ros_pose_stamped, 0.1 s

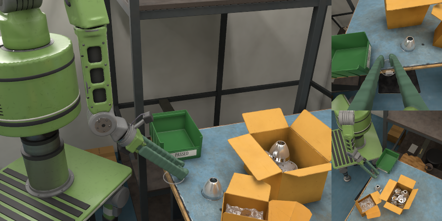R 87 -585 29, 51 -49 -71, -70 -72 0, 20. Camera -699 -991 729, 76 44 -48, 49 -87 -1
pose: {position: {x: 0.0875, y: -0.5852, z: 0.0287}, orientation: {x: 0.855, y: -0.349, z: 0.355, w: 0.144}}
gripper: {position: 0.0200}

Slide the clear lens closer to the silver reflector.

pose: {position: {x: 0.1007, y: -0.5978, z: 0.0267}, orientation: {x: 0.855, y: -0.349, z: 0.355, w: 0.144}}
